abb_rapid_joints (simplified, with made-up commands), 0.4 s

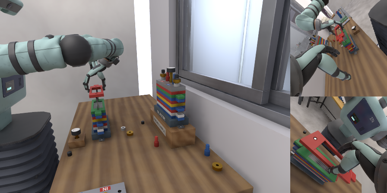R joints 102 28 -75 75 -95 127 26, 421 10 997, 0 2 -100, -100 -1 0, 53, tips 13 7 104, 20 72 105, 6 72 105. L joints 91 101 -74 120 -69 66 122, 413 260 1041, 0 0 -100, -31 95 0, 71, tips 13 2 104, 20 -81 105, 5 -81 105. Torso joints 215. Base. Camera 450 -800 1180, 23 93 -28, 97 -25 -5
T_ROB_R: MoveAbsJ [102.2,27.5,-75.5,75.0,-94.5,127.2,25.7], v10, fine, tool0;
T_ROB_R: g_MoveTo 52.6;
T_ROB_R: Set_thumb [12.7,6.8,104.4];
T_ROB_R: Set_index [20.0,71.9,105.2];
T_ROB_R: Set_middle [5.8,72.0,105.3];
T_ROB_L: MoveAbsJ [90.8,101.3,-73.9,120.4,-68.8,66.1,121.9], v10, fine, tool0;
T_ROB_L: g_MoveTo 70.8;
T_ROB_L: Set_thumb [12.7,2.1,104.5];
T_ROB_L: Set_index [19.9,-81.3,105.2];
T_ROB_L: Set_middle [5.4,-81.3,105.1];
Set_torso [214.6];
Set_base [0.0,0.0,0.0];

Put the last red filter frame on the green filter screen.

T_ROB_R: MoveAbsJ [102.0,27.4,-75.6,74.9,-94.6,126.9,25.8], v10, fine, tool0;
T_ROB_R: g_MoveTo 37.7;
T_ROB_R: Set_thumb [13.7,26.2,102.5];
T_ROB_R: Set_index [19.0,63.0,105.1];
T_ROB_R: Set_middle [4.9,62.0,103.3];
T_ROB_L: g_MoveTo 70.9;
T_ROB_L: Set_thumb [12.7,2.8,104.2];
T_ROB_L: Set_index [19.8,-81.7,105.1];
T_ROB_L: Set_middle [5.4,-82.2,105.1];
Set_base [-0.2,0.0,0.0];
